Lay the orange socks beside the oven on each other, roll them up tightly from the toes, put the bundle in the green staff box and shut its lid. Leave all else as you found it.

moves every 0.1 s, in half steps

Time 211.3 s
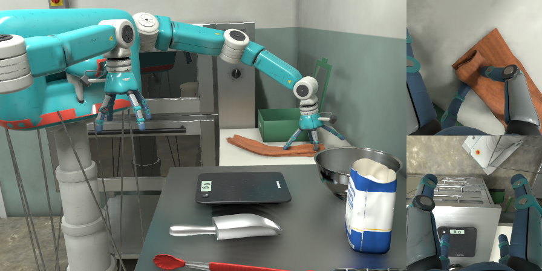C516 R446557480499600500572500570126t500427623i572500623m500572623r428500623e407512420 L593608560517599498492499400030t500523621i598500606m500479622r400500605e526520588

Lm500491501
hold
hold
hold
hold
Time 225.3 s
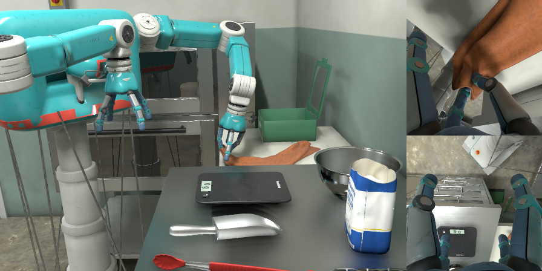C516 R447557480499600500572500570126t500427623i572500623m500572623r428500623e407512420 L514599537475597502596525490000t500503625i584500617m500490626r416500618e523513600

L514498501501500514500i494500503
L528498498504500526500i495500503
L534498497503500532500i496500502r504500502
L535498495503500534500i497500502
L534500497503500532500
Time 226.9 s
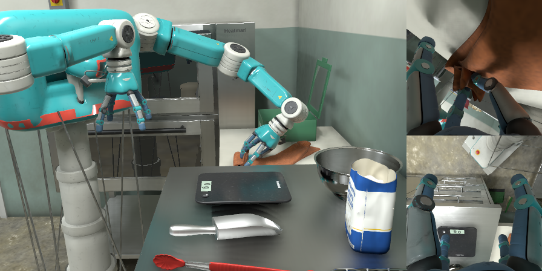C516 R447557480499600500572500570126t500427623i572500623m500572623r428500623e407512420 L530605535429570507570571492000t500503625i576500622m500490626r424500622e524531579

L498496500500500496500t500467470i500500499m500544454
L498494500499500492500t500477481i506500497m500535469r495500497
L500494502499500490500t500500494i512500494m500510489r488500493
L500494502499500490500t500518499i515500491m500489497r485500491
L500494500499500492500t500520499i512500492m500485498r485500490
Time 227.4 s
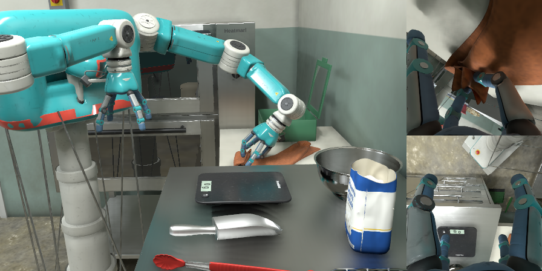C516 R447557480499600500572500570126t500427623i572500623m500572623r428500623e407512420 L530604535435576507575566492010t500512623i588500615m500489621r412500615e525529582

L500492500499500492500t500521500m500481501r489500492
L498492500499500490500t500509500i506500495m500490501
L500490502499500488500t500502501i503500497m500497501
L512480501498500482500t500499501i503500497
L522466498496500474500i503500497
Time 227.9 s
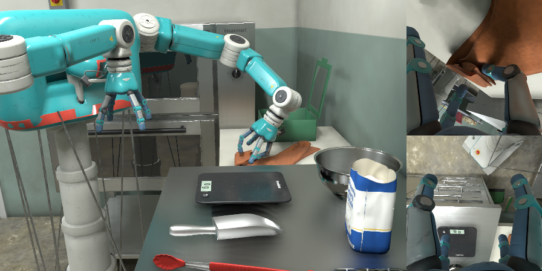C516 R447557480499600500572500570126t500427623i572500623m500572623r428500623e407512420 L532601535446584506583555491035t500525623i591500613m500476623r404500609e525524586

L516462497497500470500t500499500i505500496
L502466500497500468500
L492470501497500466500
L488474503497500466500
L482478502497500466500
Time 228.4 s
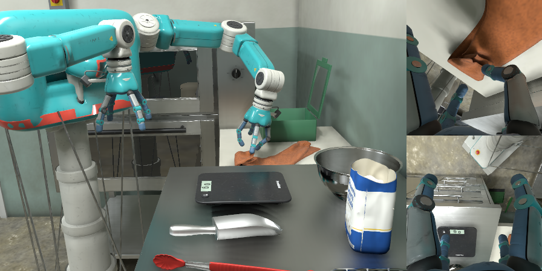C516 R447557480499600500572500570126t500427623i572500623m500572623r428500623e407512420 L533594535472596503595529490034t500524623i596500609m500476623r404500609e525512596

L478480502497500466500
L476480502497500466500
L476484504497500470500
L484490503498500482500
L494496501499500494500
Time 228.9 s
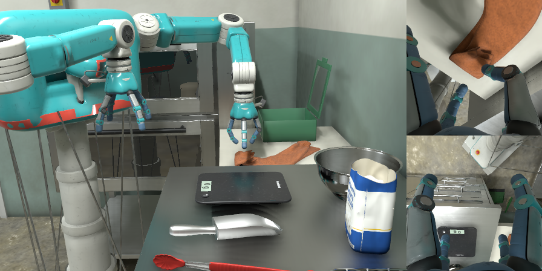C516 R447557481499600500572500570126t500427623i572500623m500572623r428500623e407512420 L528590535500600500599500489034t500524623i596500609m500476623r404500609e523506602

L500498500
hold
L498502502500498498500
L484524505499496484500
L467546505498492472500
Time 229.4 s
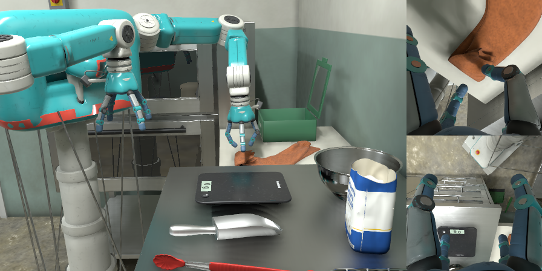C516 R447557480499600500572500570126t500427623i572500623m500572623r428500623e407512420 L526595536508600500599492492034t500524623i596500609m500476623r404500609e523508602

L465556505499492470500
L474554504498492474500
L486544501497496484500
L496534500499498494500
L502518502e501510492
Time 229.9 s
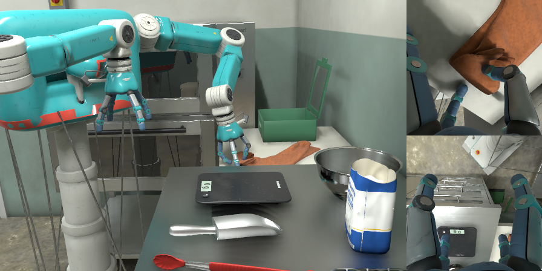C516 R447557481499600500572500570126t500427623i572500623m500572623r428500623e407512420 L522607536524597499597476497034t500524623i596500609m500477623r404500609e523519600

hold
hold
hold
L502498500t500494500m500505500
L504498500
L506496501t500494500m500505500
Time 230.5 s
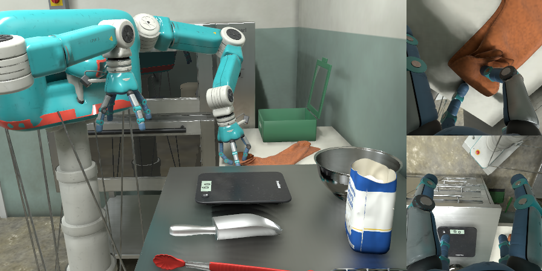C516 R447557480499600500572500570126t500427623i572500623m500572623r428500623e407512420 L523607536524597499597476497027t500520623i596500609m500480623r404500609e523519599

L506496501t500494500m500505500
L504496500t500494500m500505500
L504496500t500494500m500505500
L504496502t500494500m500505500
L504498502t500494500m500506500
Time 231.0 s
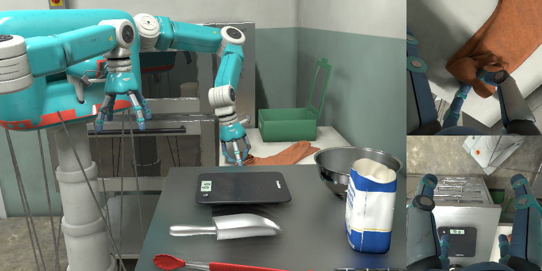C516 R447557480499600500572500570126t500427623i572500623m500572623r428500623e407512420 L524607536524597499597476497013t500512624i596500609m500485624r404500609e523518599

L504498500t500494499m500506499
L502496500500500502500t500493499m500506499
L496486500501500514500t500493499m500507499
L492476499502500526500t500493499
L496464500501498534500t500492499m500508499
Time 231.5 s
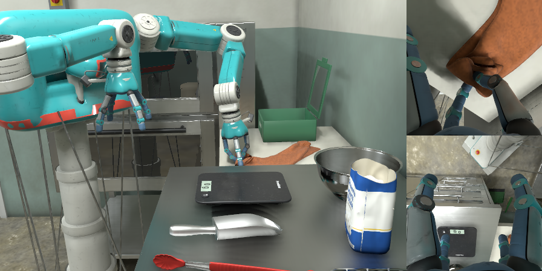C516 R447557480499600500572500570126t500427623i572500623m500572623r428500623e407512420 L524604536514599500599486497004t500506625i596500609m500489625r404500609e523515600

L504458500499496534500t500491495m500512494
L510460501499494534500t500479485i498500502m500530479r502500502
L514468503499494534500t500469474i495500504m500543461r505500504
L516474505499492534500t500466470i493500506m500545454r506500505
L518478505499490534500r506500504
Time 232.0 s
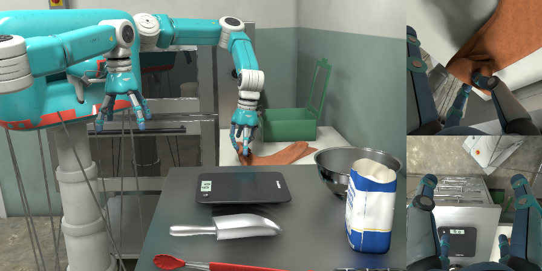C516 R447557480499600500572500570126t500427623i572500623m500572623r428500623e407512420 L526596536481598499598519502001t500504624i592500612m500489625r408500612e524509601

L520484506497488534500t500467471i495500504m500545455r505500504
L521490508497486532500i495500504r506500504
L523496508497484530500r506500504
L525500508495484530500i497500502r506500504
L527504510493482530500r506500503
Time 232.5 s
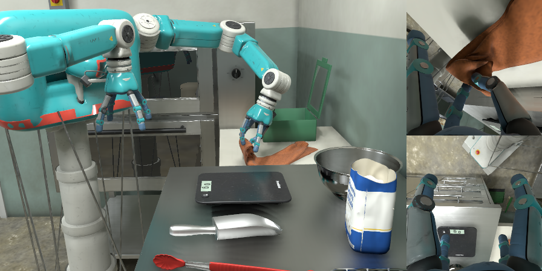C516 R447557480499600500572500570126t500427623i572500623m500572623r428500623e407512420 L532593538453588492587548513001t500503624i586500617m500489626r416500618e524513599

L529506510494480528500m500545454r505500503
L531512513494478526500i499500501
L533520513494478524500r503500502
L533524513494476520500r502500501
L533528513495476516500r501500500
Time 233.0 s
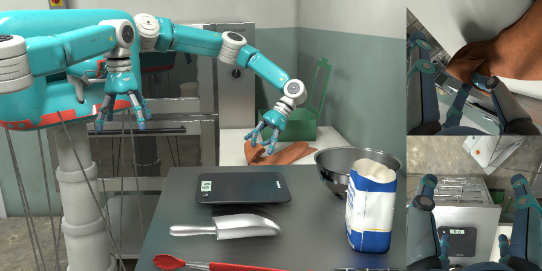C516 R447557480499600500572500570126t500427623i572500623m500572623r428500623e407512420 L540598540437574475569568526001t500503624i584500618m500489626r421500621e524523594

L525530512497482510500
L513528507500490502500i501500499r501500500
L506518502r502500501
L502506502500498500500
L500498502r502500501
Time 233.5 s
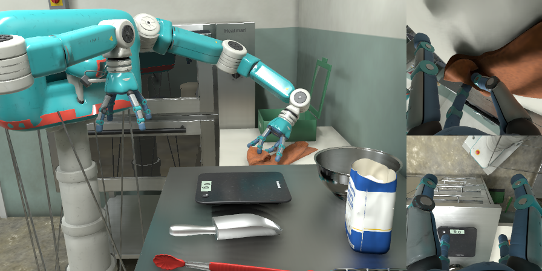C516 R447557480499600500572500570126t500427623i572500623m500572623r428500623e407512420 L544604541436570469563571531001t500503624i582500620m500489626r423500621e523530590

hold
hold
hold
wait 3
L498496500502500496500t500468472i502500499
L498494500505500492500t500477481m500537467r496500498
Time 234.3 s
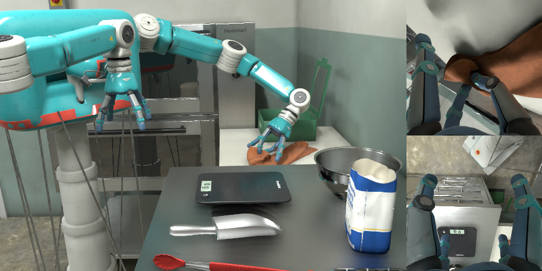C516 R447557480499600500572500570126t500427623i572500623m500572623r428500623e407512420 L544603541437571469564570531001t500503624i581500620m500489626r424500622e523529590

L498494502505500490500t500499494i509500494m500514488r488500494
L498494502505500490500t500517499i513500491m500491497r484500490
L498494500505500490500t500521499i510500492m500486498
L500492500503500490500t500521500m500482500r493500495
L498492500503500490500t500510501i504500497m500489501r495500496
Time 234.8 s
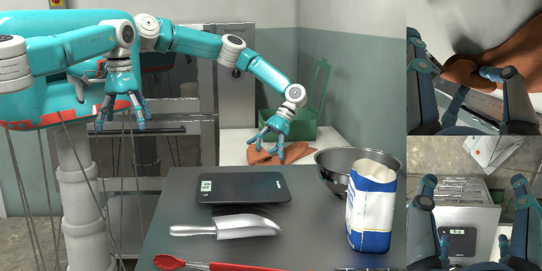C516 R447557480499600500572500570126t500427623i572500623m500572623r428500623e407512420 L544603541444578472570563534030t500523622i590500614m500479622r411500615e523524594

L500490502505500488500t500502501m500496501
L506476502509500483500t500498501m500500501
L510460505512500475500i503500497r497500497
L504458504514502471500i503500497m500501500r497500497
L498466502514504471500i503500497m500501500
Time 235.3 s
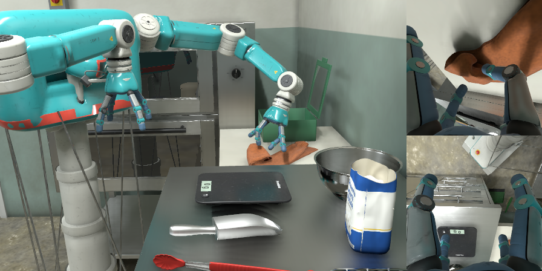C516 R447557480499600500572500570126t500427623i572500623m500572623r428500623e407512420 L546597542457588479579548538036t500524623i593500611m500475623r408500612e523514600

L492472495513504469500
L484478495513506469500
L481480492512508471500
L479482490512508471500
L479486492514508471500
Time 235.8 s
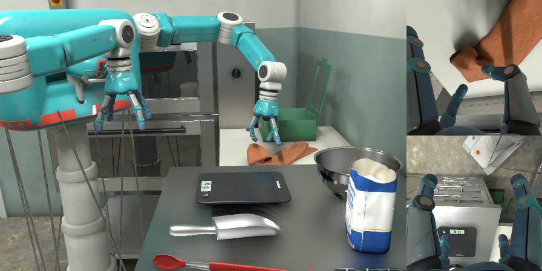C516 R447557480499600500572500570126t500427623i572500623m500572623r428500623e407512420 L543592541484598492591518538035t500524623i593500612m500476623r409500613e523505604

Re500500500 L479486492512506473500e502482494
L486490495507504483500
hold
hold
hold
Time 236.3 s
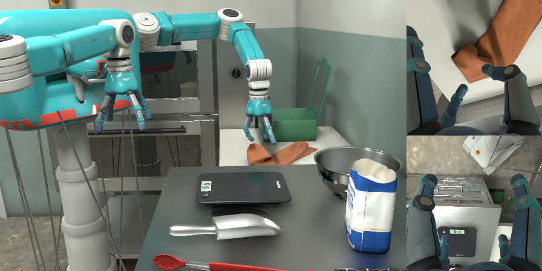C516 R447557480499600500572500570126t500427623i572500623m500572623r428500623e407512420 L541590540500600500594500535035t500524623i593500612m500476623r409500613e523502603

L486516499503510490500
L474532494506522478500
L468538493506526474500
L470538493504524474500
L474542494504522476500
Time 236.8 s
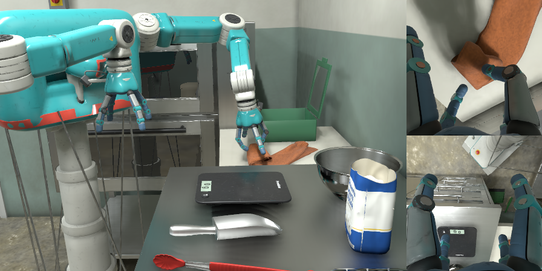C516 R447557480499600500572500570126t500427623i572500623m500572623r428500623e407512420 L536598538518598502597482518035t500524623i593500612m500476623r409500613e524508600

L480542494504518480500
L490538497503510490500
L498530500
L500516502
hold
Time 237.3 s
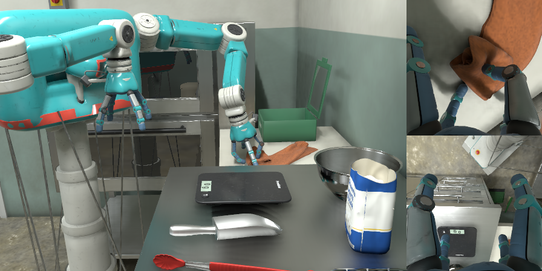C516 R447557480499600500572500570126t500427623i572500623m500572623r428500623e407512420 L533607537527596503596473509035t500524623i593500612m500476623r409500613e524515597

L500498502500500498500
hold
hold
L502498500t500495500m500504500r495500495
L506498501m500505500
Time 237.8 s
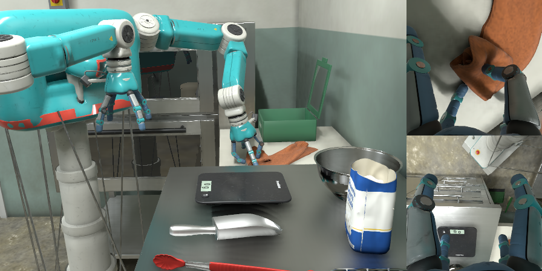C516 R447557480499600500572500570126t500427623i572500623m500572623r428500623e407512420 L534607538528596503596472509033t500523623i593500612m500477623r409500613e524515597

L506496501t500494500m500505500
L504496502t500494500m500505500
L504496502t500494500m500505500
L506496502t500494500m500505500
L506496501t500494500m500506500
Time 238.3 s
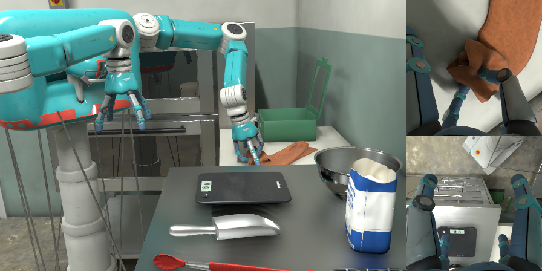C516 R447557480499600500572500570126t500427623i572500623m500572623r428500623e407512420 L535606538528596503596472509018t500515624i593500612m500483624r408500612e524515598

L504496500t500494499m500506499
L504496502t500493499m500506499
L500496502500500502500t500493499m500506499
L474496498499502508500m500506500
L445494491499504514500t500493499m500506499
